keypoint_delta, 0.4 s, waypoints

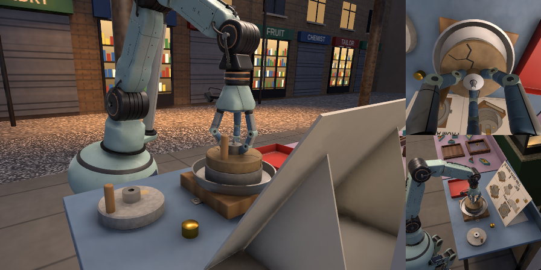R 79 177 595, 0 100 0, 97 0 26, 31, tips 0 -23 146, 20 12 146, -21 12 147. Base. Camera 1118, 0 24 97, 100 -1 0

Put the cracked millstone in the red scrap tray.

R500486500514500504485500496t500517492i479488488m524486487 B500500500
